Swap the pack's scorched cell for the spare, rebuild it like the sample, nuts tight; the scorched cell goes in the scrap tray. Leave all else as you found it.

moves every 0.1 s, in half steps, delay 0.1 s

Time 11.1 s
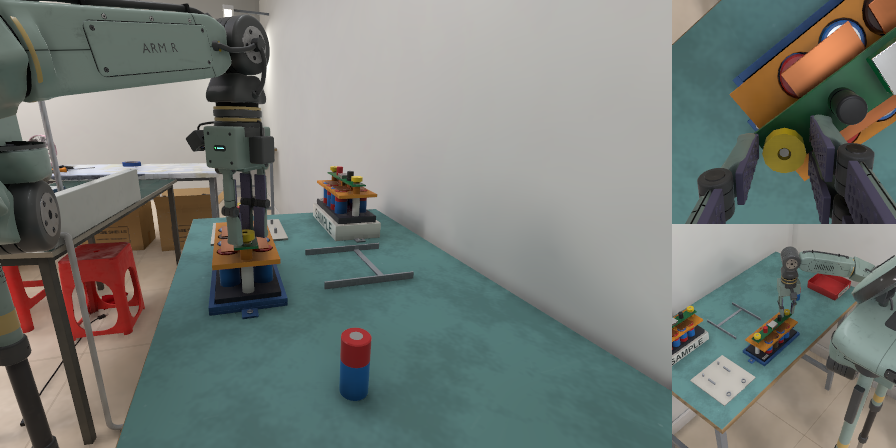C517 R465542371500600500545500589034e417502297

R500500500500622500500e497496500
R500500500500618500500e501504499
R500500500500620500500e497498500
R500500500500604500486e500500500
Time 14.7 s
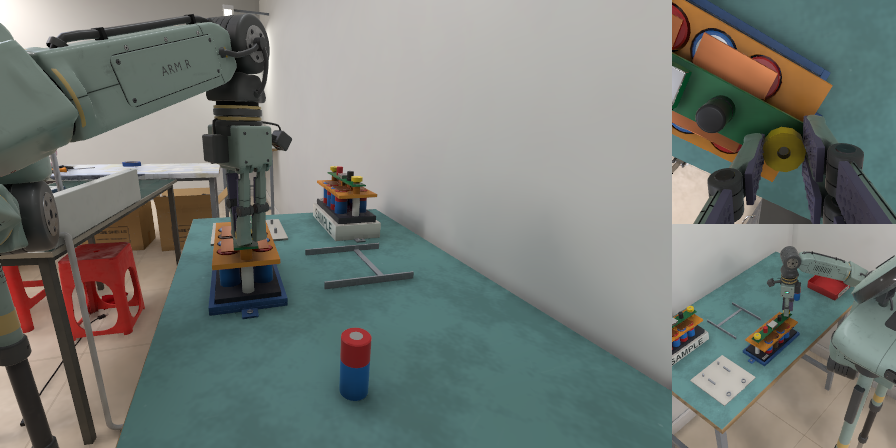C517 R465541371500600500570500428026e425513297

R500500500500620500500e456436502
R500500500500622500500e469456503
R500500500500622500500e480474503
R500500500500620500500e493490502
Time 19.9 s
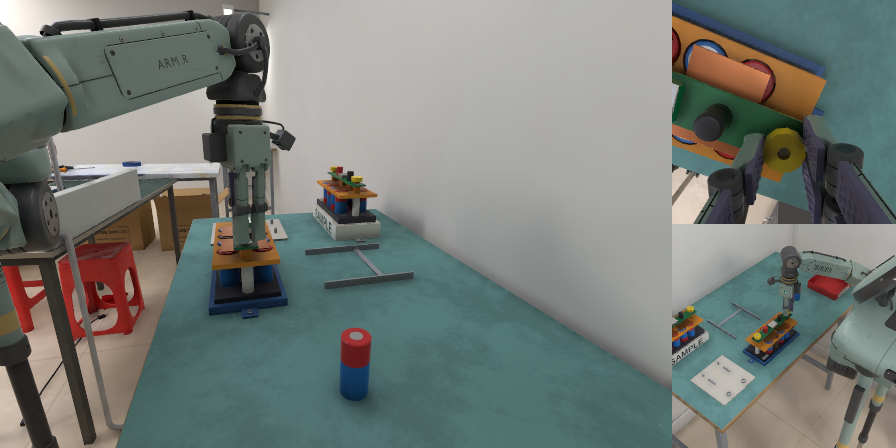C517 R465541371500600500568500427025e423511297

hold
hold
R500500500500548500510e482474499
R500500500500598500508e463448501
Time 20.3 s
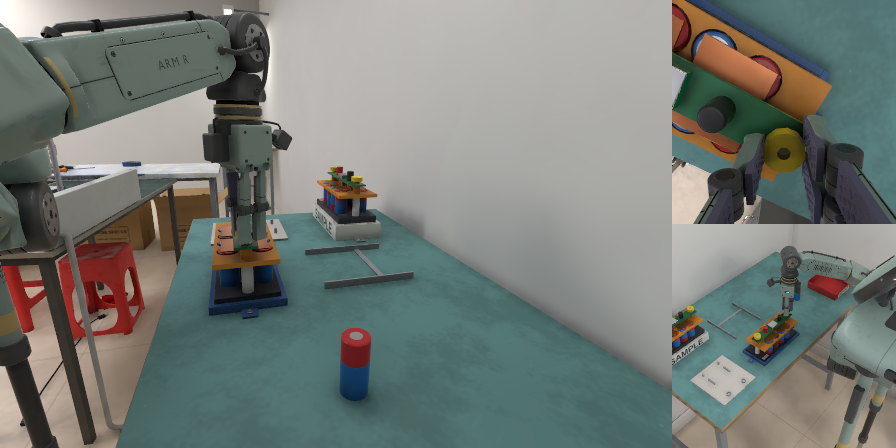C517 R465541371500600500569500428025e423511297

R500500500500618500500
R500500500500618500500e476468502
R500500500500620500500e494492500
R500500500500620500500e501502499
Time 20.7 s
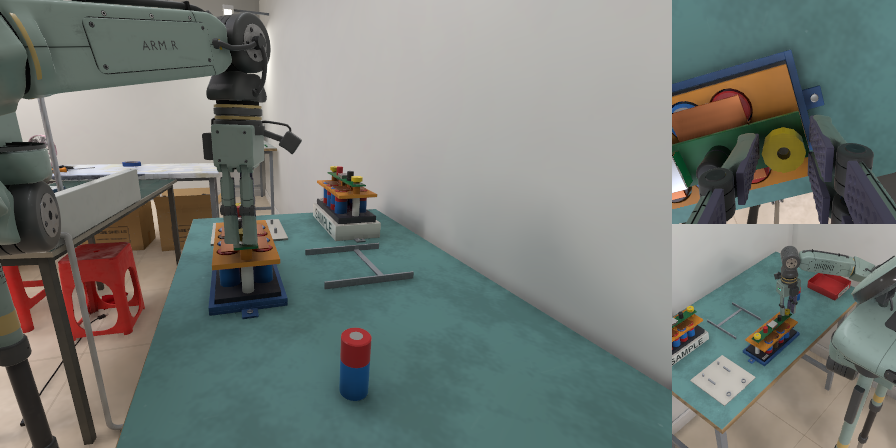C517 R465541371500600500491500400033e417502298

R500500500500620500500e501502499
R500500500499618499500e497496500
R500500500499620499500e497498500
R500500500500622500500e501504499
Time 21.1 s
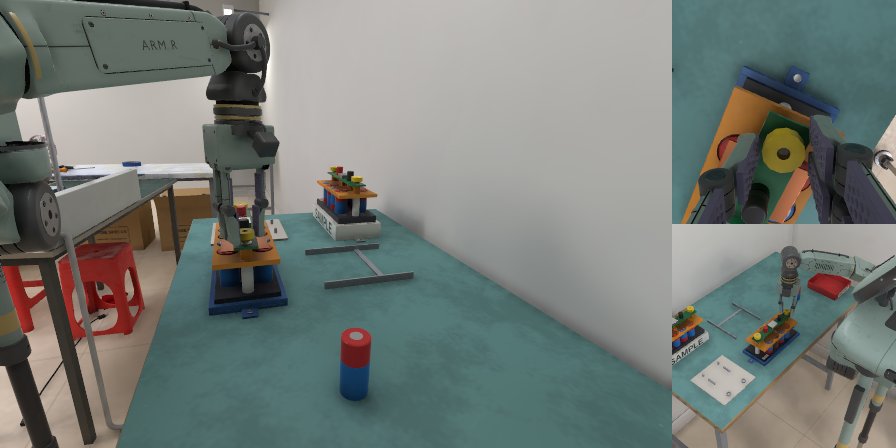C517 R465541371500600500418500443033e417501298

R500500500500622500500e501502499
R500500500500620500500e500500500
R500500500500620500500e497496500
R500500500500618500500e500500500
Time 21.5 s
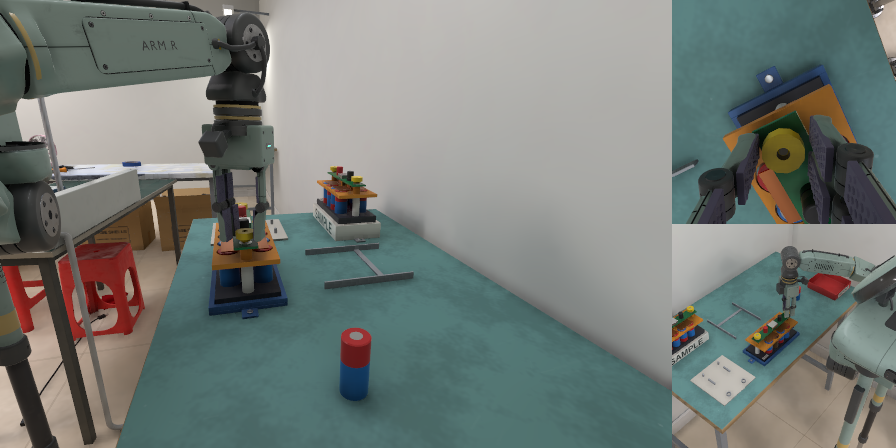C517 R465541371500600500404500527033e417502298

R500500500500620500500e503504500
R500500500500620500500e500500500
R500498500500622500500e499496501
R500500500500620500500e500500500
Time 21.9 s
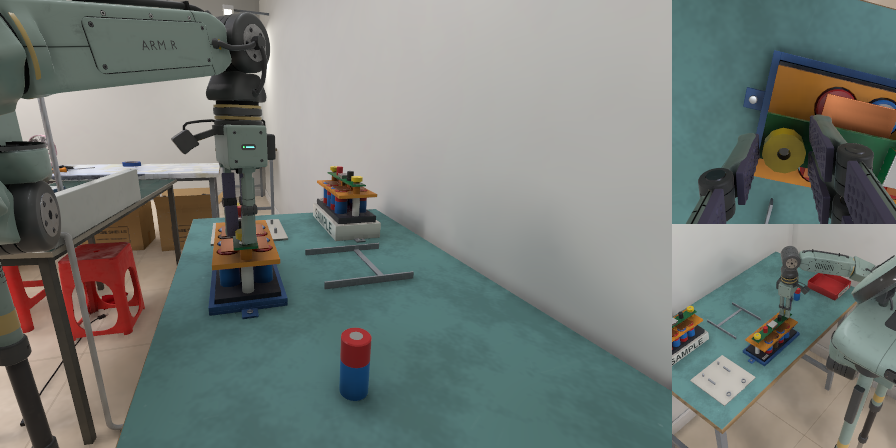C517 R465541371500600500460500592033e417502298

R500500500500620500500e501502501
R500500500500620500500e503504500
R500500500500622500500e504506498
R500500500500620500500e500500500
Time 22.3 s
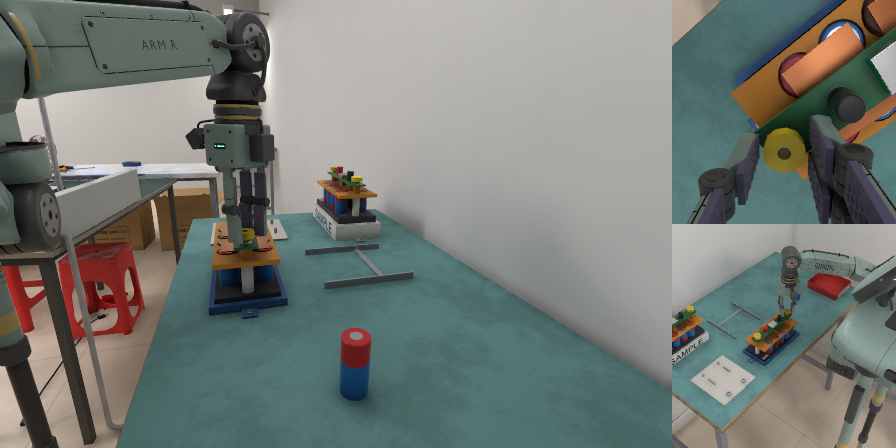C517 R465541371500600500545500589033e417502298

R500500500500622500500e499498501
R500500500500622500500e503504500
R500500500500620500500e499496501
R500500500500604500487e499496501
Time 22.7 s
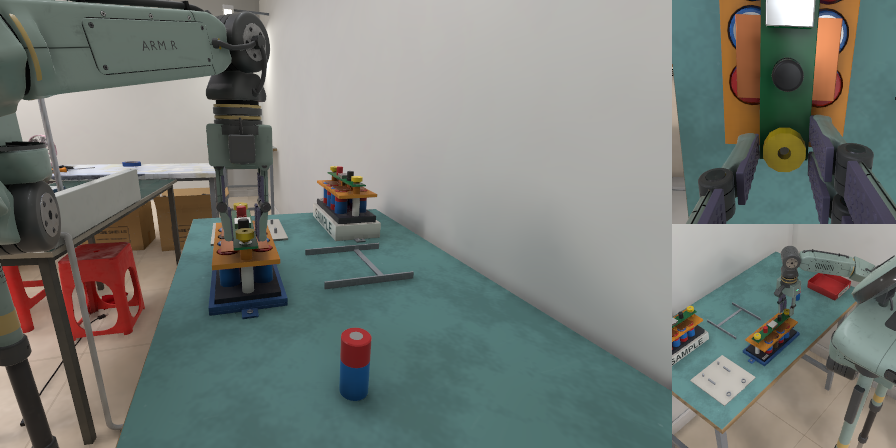C517 R465541371500600500598500522033e417502298

R500500500500524500500
R500500500500434500500e528540497
R500500500500388500500e524534498
R500500500500380500500e511516500
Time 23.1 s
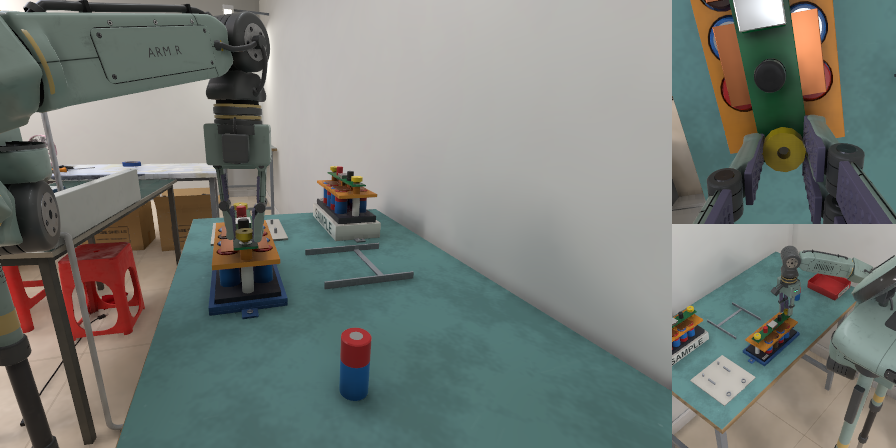C517 R465541371500600500597500524025e419505297

R500500500500380500500e503504500
R500500500500380500500e504506501
R500500500500378500500e501502501
R500500500500380500500e496492502
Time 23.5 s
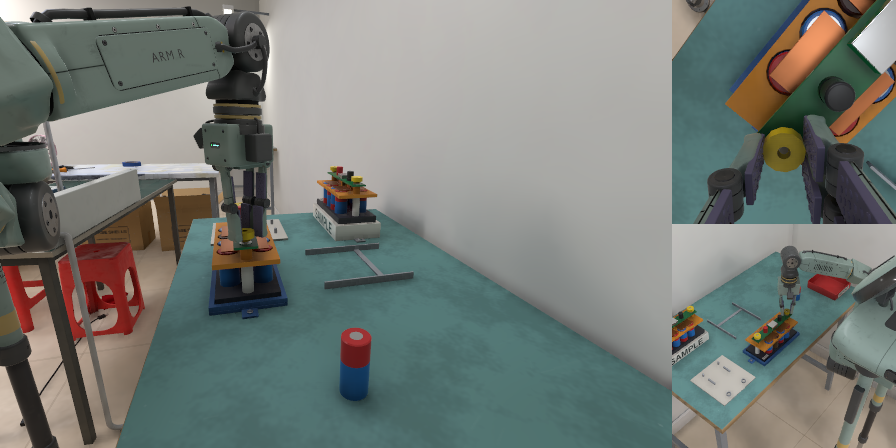C517 R465541371500600500544500590025e421508297

R500500500500378500500e497494500
R500500500500382500500e506506500
R500500500500378500500e503504500
R500500500500378500500e496494502
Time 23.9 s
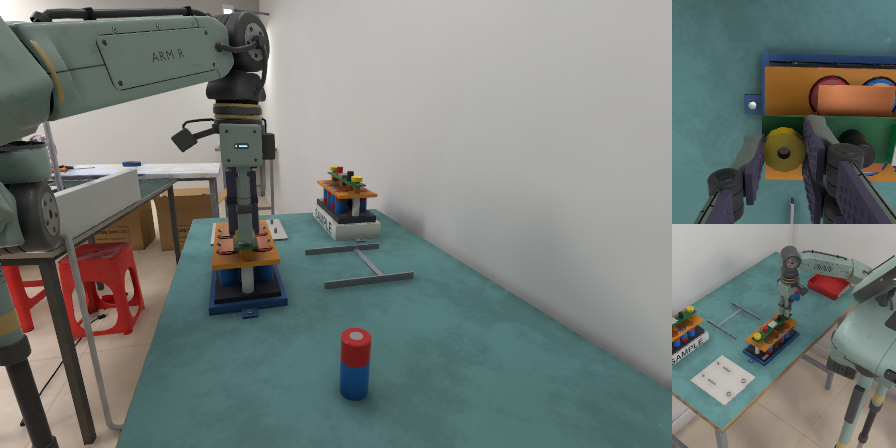C517 R465541371500600500459500591025e421508297

R500500500500378500500e497496500
R500500500500382500500e506508500
R500500500500378500500e504504501
R500500500500380500500e496494502
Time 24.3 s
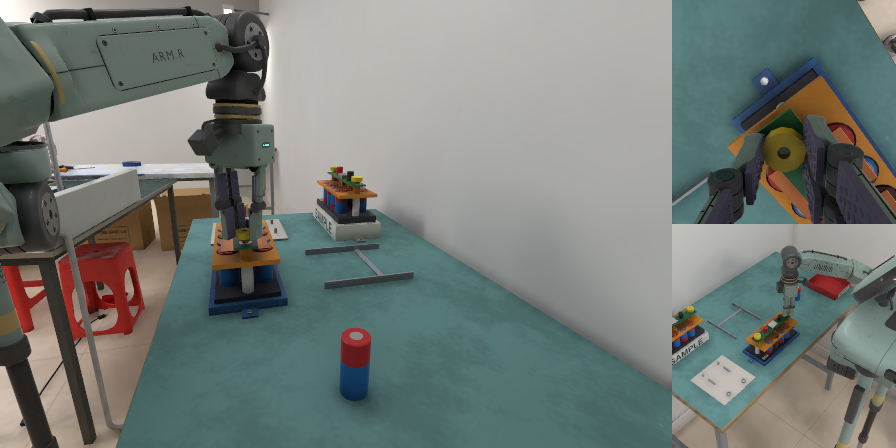C517 R465541371500600500403500526025e421508297

R500500500500380500500e497496500
R500500500500380500500e500500500
R500500500500378500500e503502500
R500500500500380500500e500498500
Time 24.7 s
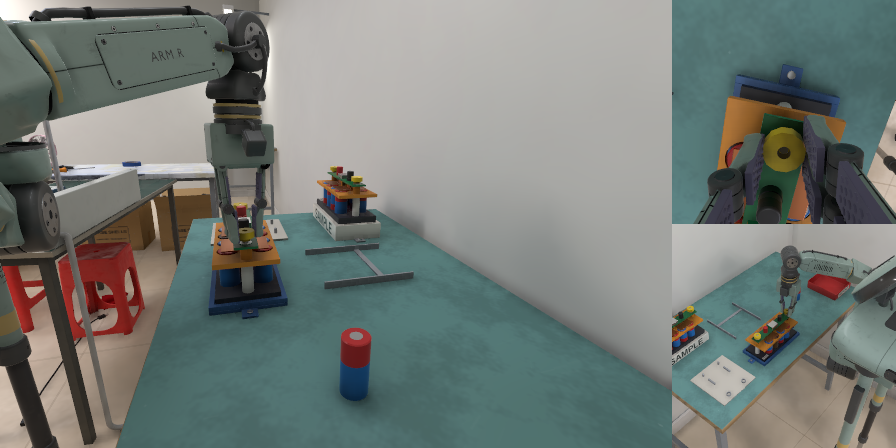C517 R465541371500600500418500442025e421507297

R500500500500378500500e500500500
R500500500500378500500e500500500
R500500500500380500500e501502501
R500500500500378500500e500500500
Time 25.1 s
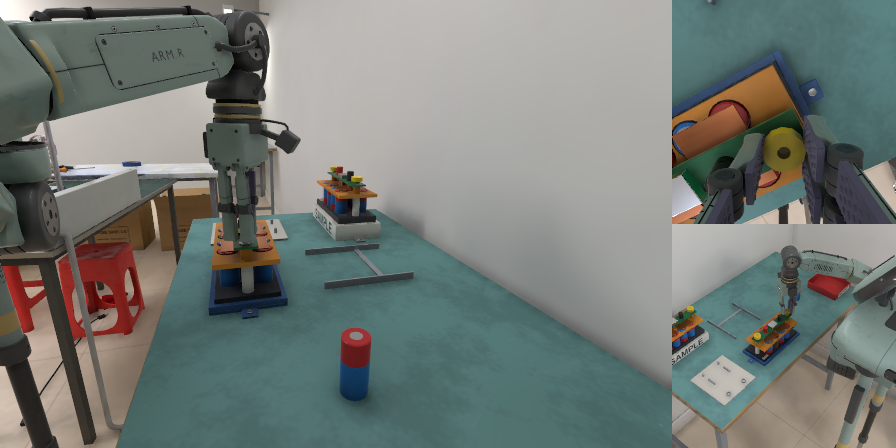C517 R465541371500600500493500400025e421508297

R500500500500380500500e511516500
R500500500500388500500e518526501
R500500500500428500500e510514501
R500500500500472500500
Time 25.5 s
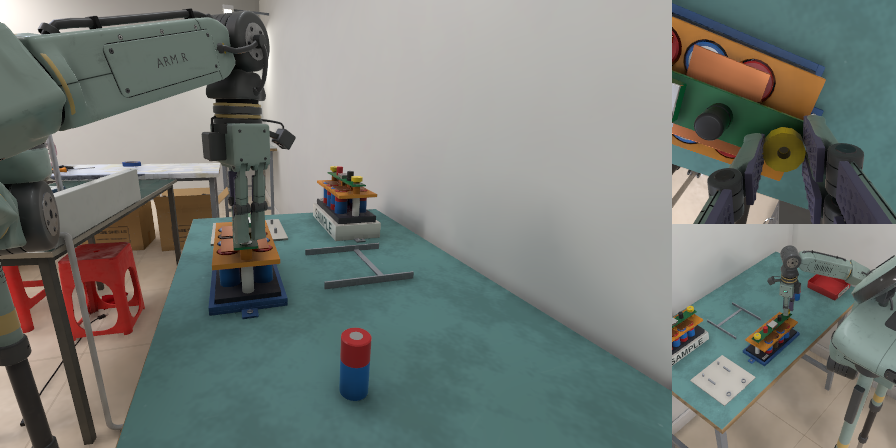C517 R465541371500600500568500426025e423510297

hold
hold
R500500500500546500510e483476500
R500500500500594500508e466450501
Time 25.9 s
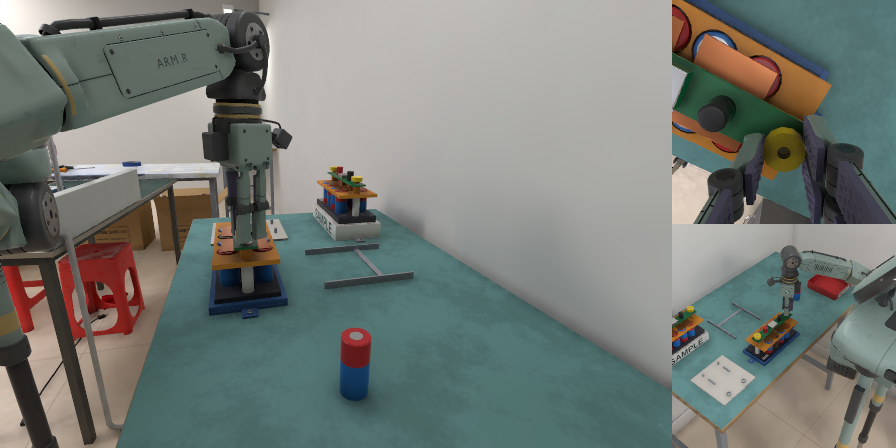C517 R465541371500600500569500428025e423511297

R500500500500614500500
R500500500500616500500e477466503
R500502500500614500500e493492502
R500500500500616500500e503506500
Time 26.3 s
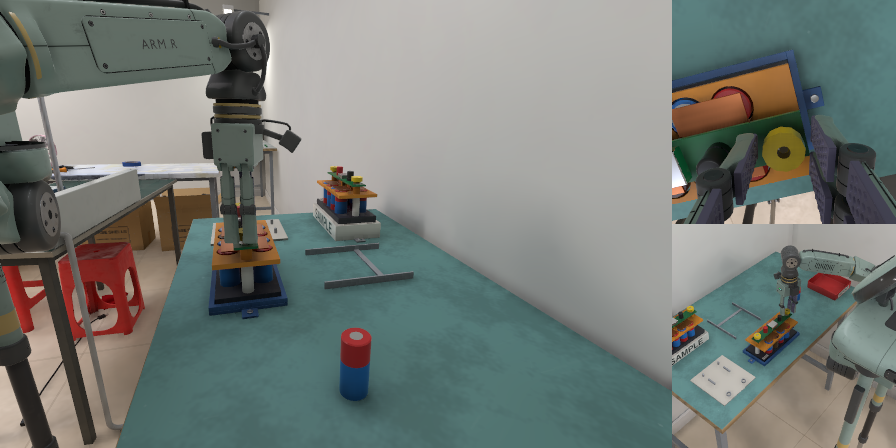C517 R465541371500600500495500400035e417502298

R500498500500618500500e500500500
R500500500500618500500e497496500
R500500500500616500500e500498500
R500500500500614500500e506506500
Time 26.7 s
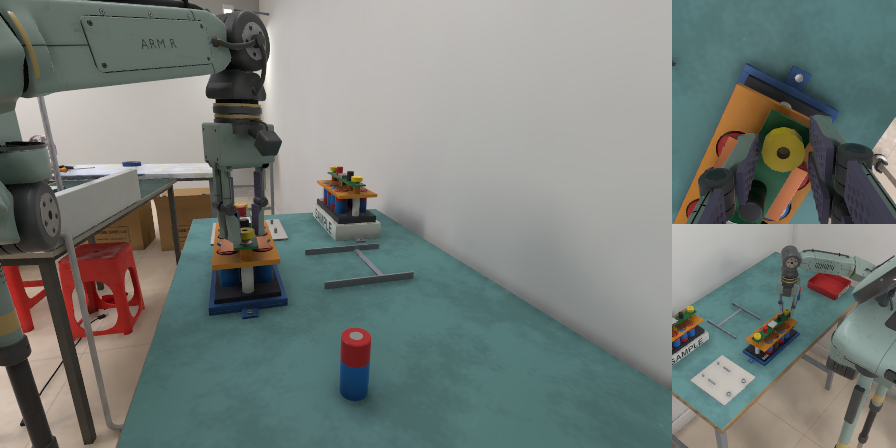C517 R465541371500600500421500438033e417502298

R500500500499616499500e501500501
R500502500500618500500e499498501
R500500500500614500500e500500500
R500500500500616500500e504504501
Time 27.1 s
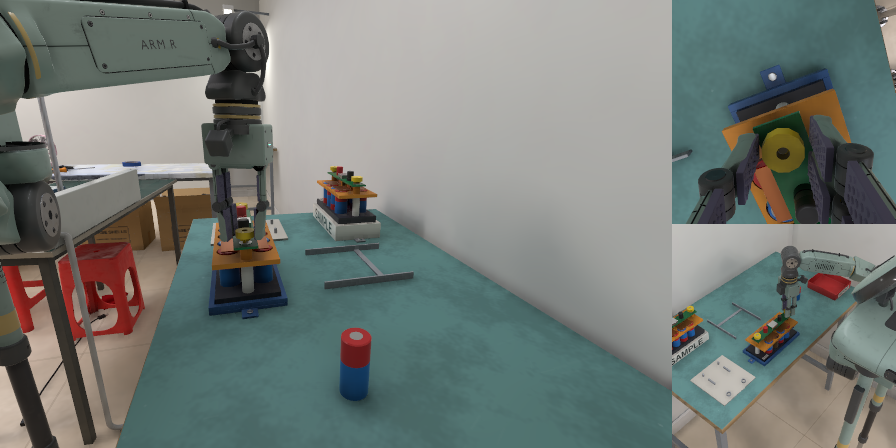C517 R465541371500600500402500519033e417502298

R500500500500614500500e499498501
R500500500500614500500e499496501
R500498500500618500500e500498500
R500500500500616500500e506506500
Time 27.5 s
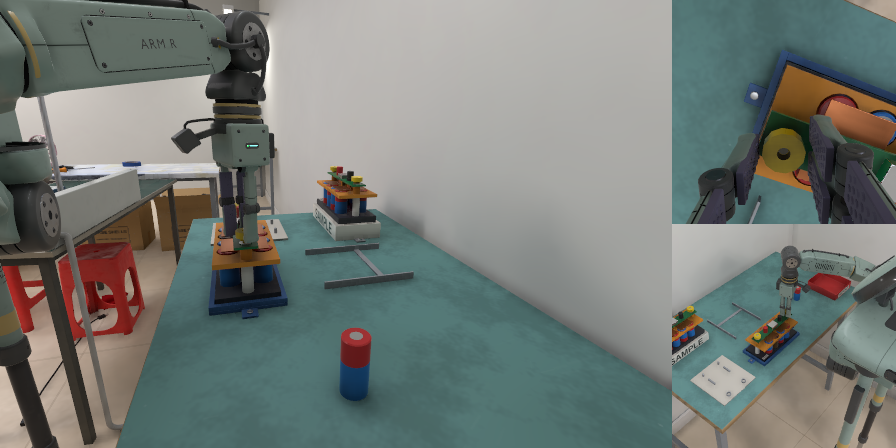C517 R465541371500600500448500586033e417501298

R500500500500614500500e500500500
R500500500500614500500e497496500
R500500500500616500500e500500500
R500500500500614500500e504506498
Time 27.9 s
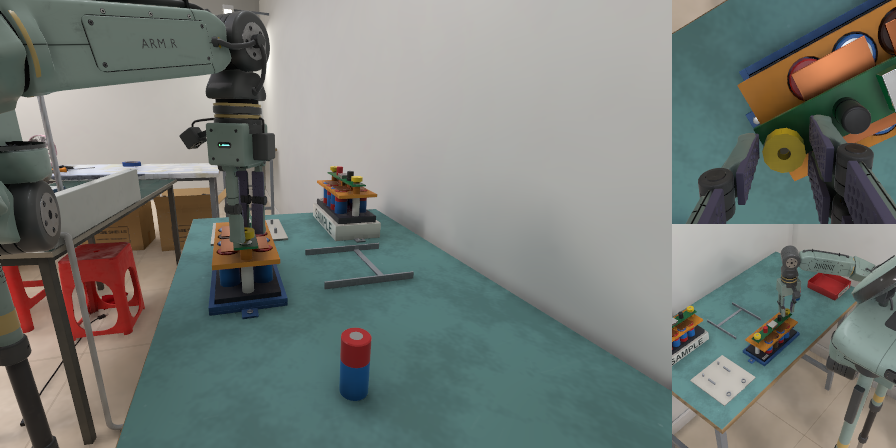C517 R465541371500600500529500596033e417501298

R500500500500616500500e500500500
R500500500500616500500e497496500
R500500500500614500500e500500500
R500500500500600500487e504508498
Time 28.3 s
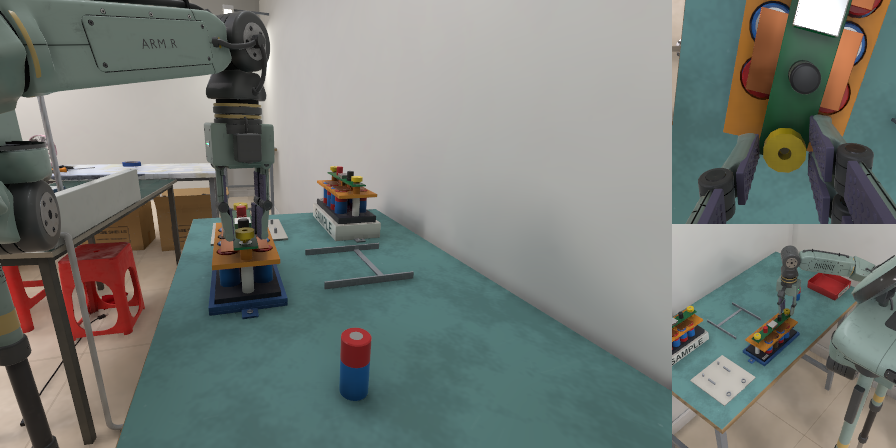C517 R465541371500600500591500542033e417501298

R500500500500522500500
R500500500500434500500e528542497
R500500500500388500500e521530498
R501500501500378500500e506508500
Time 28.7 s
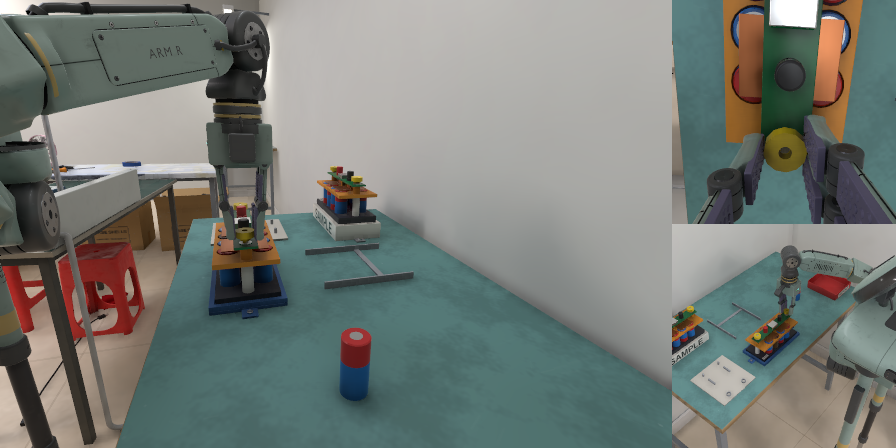C517 R465541371500600500590500544026e420506297

R501500501500380500494e499496501
R501500501500378500500e503504500
R500500500500378500500e503504500
R500500500500378500500e500500500
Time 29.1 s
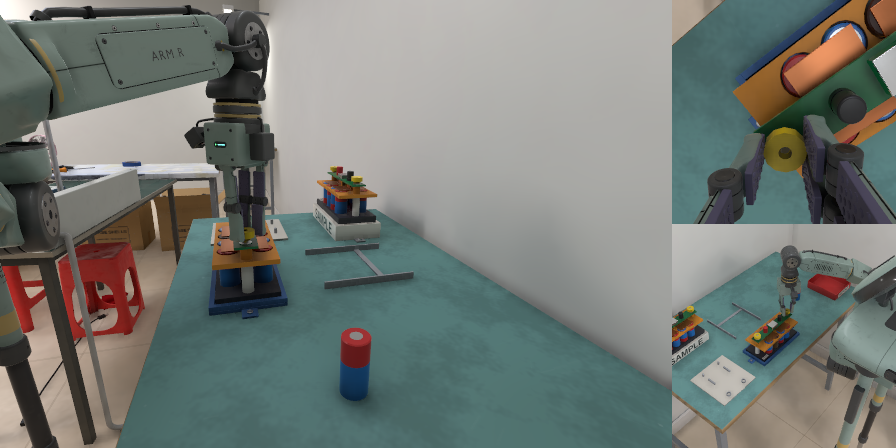C517 R465541371500600500522500598025e421507297

R500500500500382500500e497496500
R499500501500382500500e496492502
R499500501500378500500e501500501
R499500501500380500500e504504501
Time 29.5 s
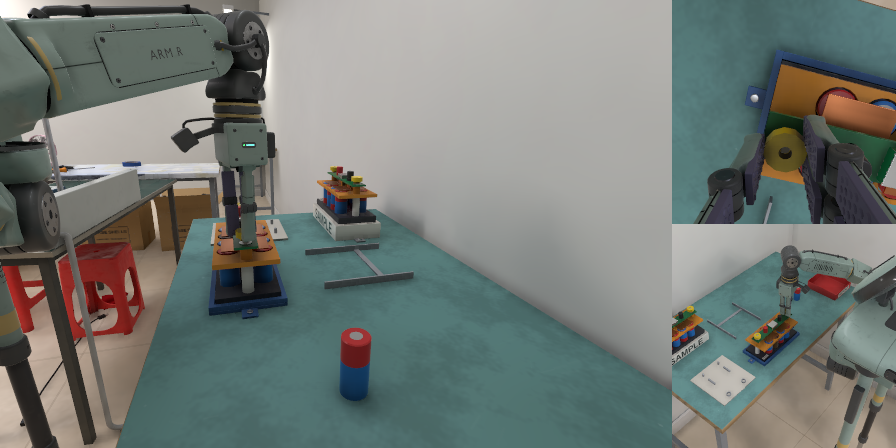C517 R465540371500600500439500579025e420507297

R499500501500380500500e501500501
R499500501500380500500e497496500
R499500501499378501500e503502500
R499500501499382501500e503502500
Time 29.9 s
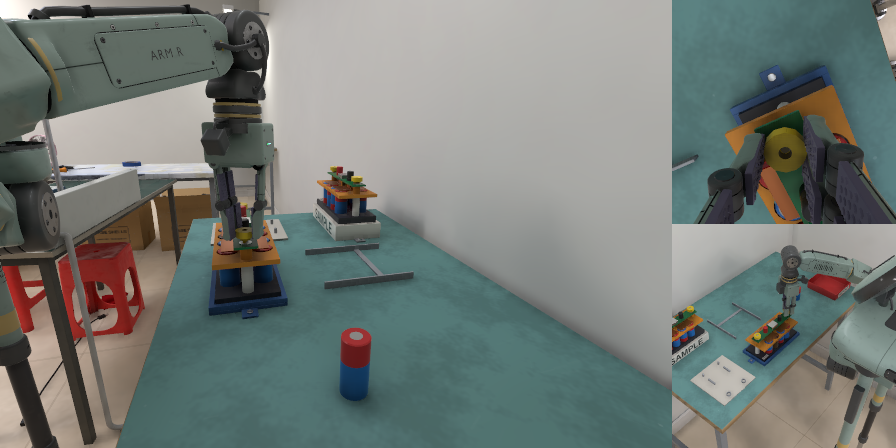C517 R465540371500600500400500504025e421507297

R499500499500378500500e497498500
R499500499500378500500e494494500
R500500500500380500500e503504500
R500500500499380501500e504504501
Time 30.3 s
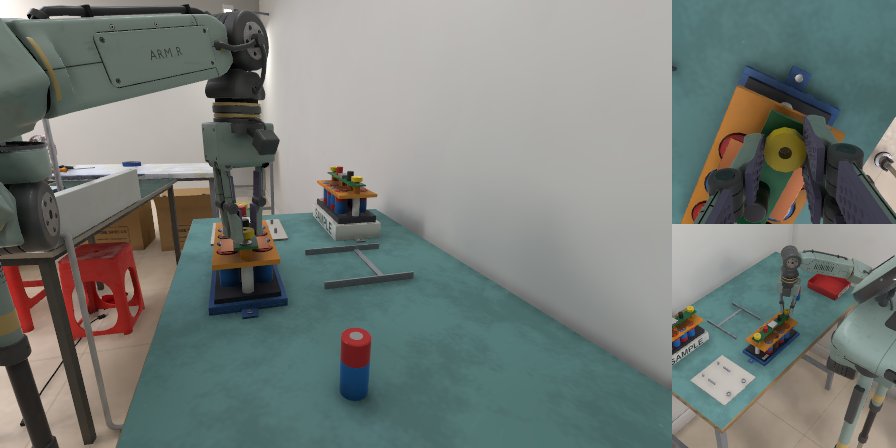C517 R465540371501600500434500425025e420507297

R500500500500380500500e499496501
R500498500500378500500e497496500
R499496499500380500500e507508501
R500496500500388500500e504504501
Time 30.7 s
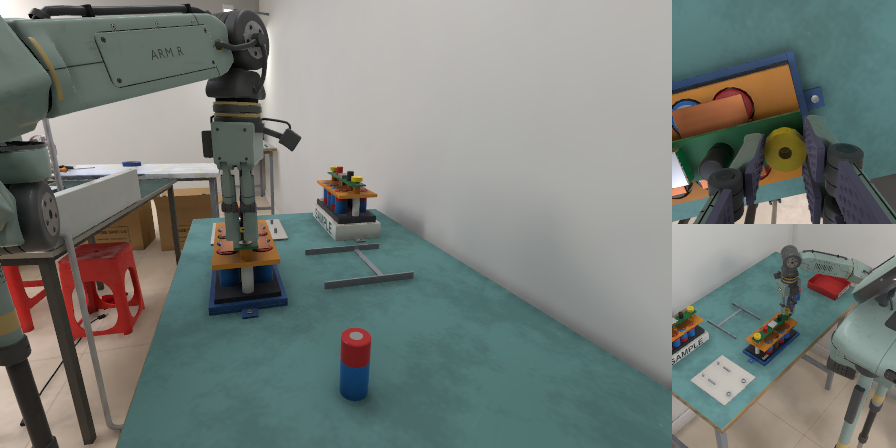C517 R465540371500600500515500401025e421507297

R500498500500428500500e499494501
R500498500500472500500
hold
hold
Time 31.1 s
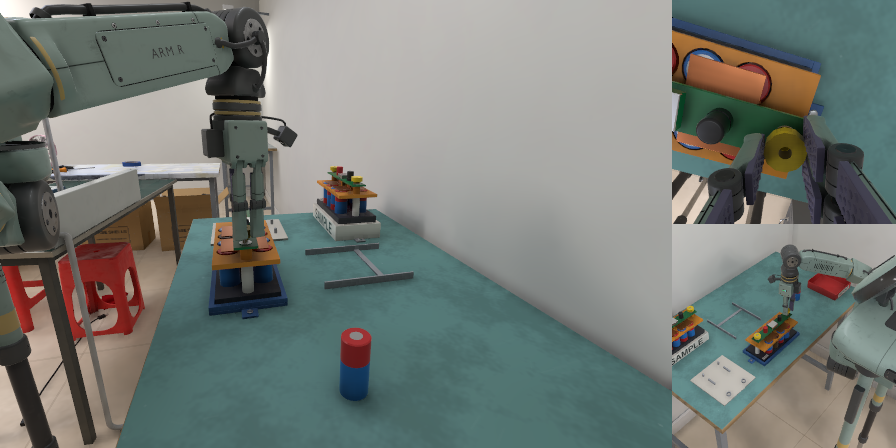C517 R465540371500600500555500416025e421507297

R500486500500500500500
R499474501500502500500
R495466517500510500500e499468516
R487466537500522500500e501454525
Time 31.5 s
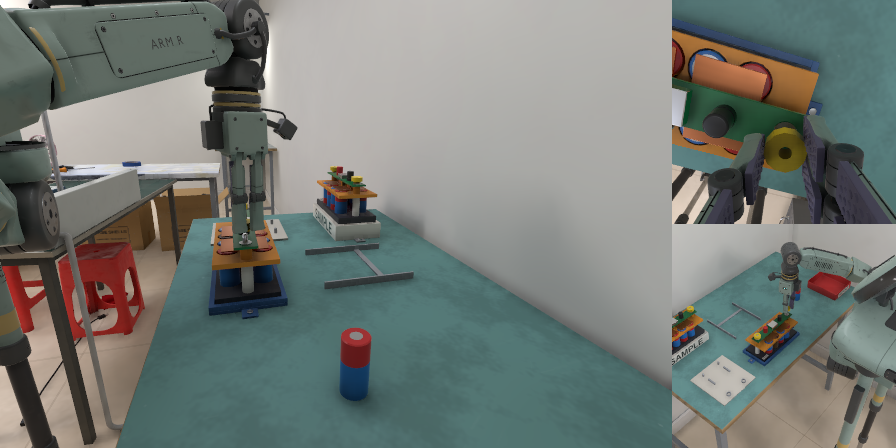C517 R465536371500600500554500416025e421506298

R477474567500538500500
R468486591500550500500e534458549
R464496604500558500500e551470557
R464500607500560500500e564486564
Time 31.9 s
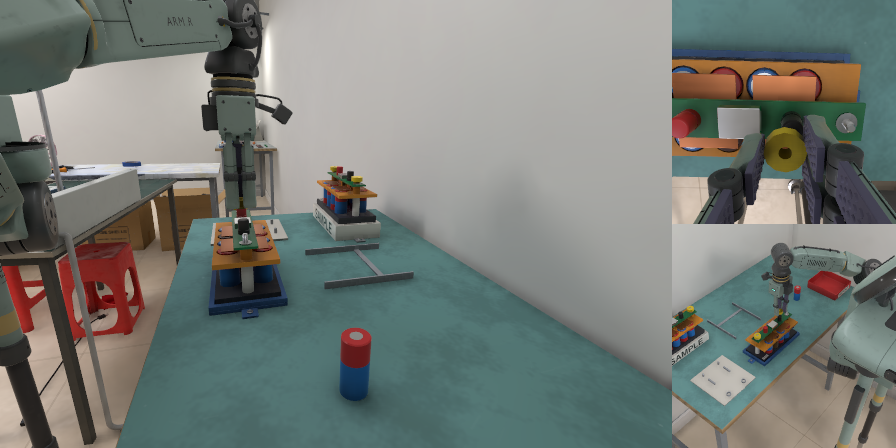C517 R459531387500600499527499404025e424496306

R461502610501562501500e571496573
R461502610503560500500e572502581
R464500607501560499500e568502588
R463502608501562499500e567504598
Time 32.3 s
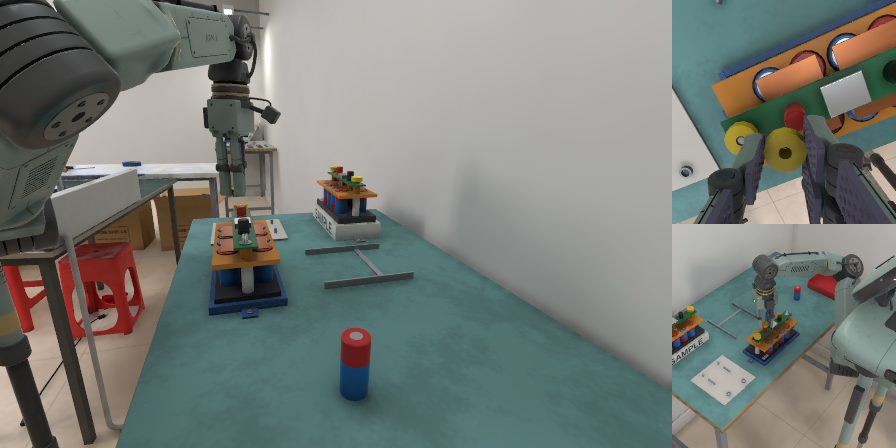C517 R451532410500600500483500401025e438494321

R463514608501562501500e563512602
R463526605501562501500e560522605
R467546595501560499500e546524594
R471562588501560499500e537528586
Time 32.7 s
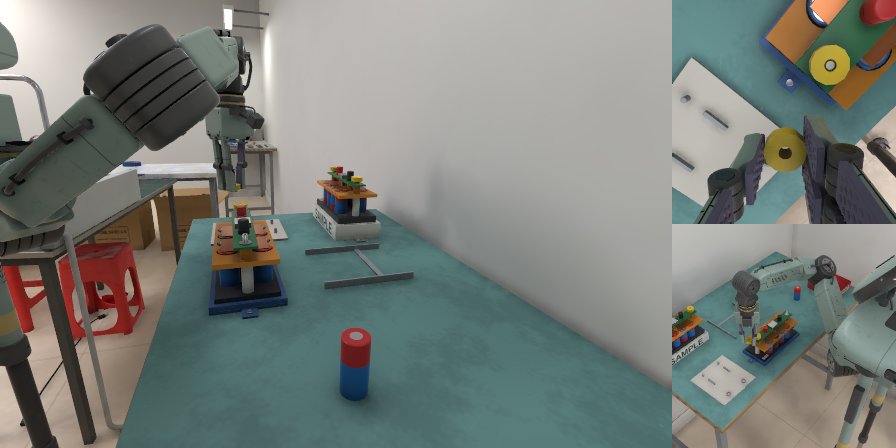C517 R444535432500600499442499419025e452496343

R472572584503562500500e536538584
R473576583503562500500e530536581
R475580573503558500500e520528572
R481578557501552499500e520540558
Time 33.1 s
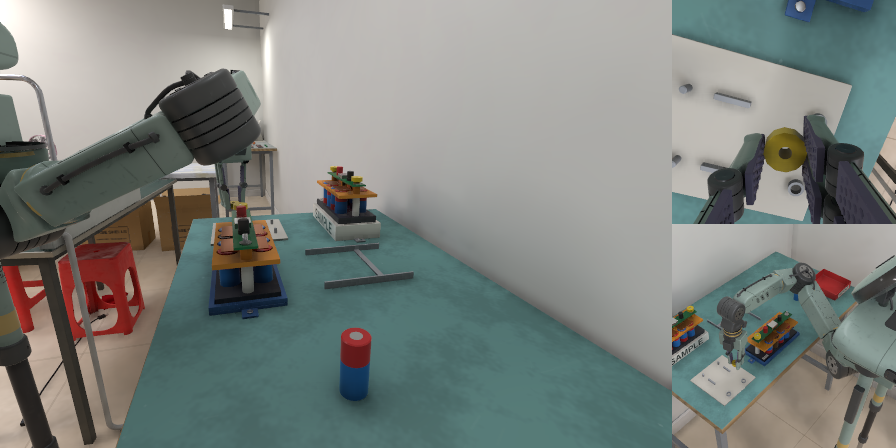C517 R437551450500600499413500451025e459502362

R489566534503534500500e518544536
R495552517501516501500
R499536504
R500526500
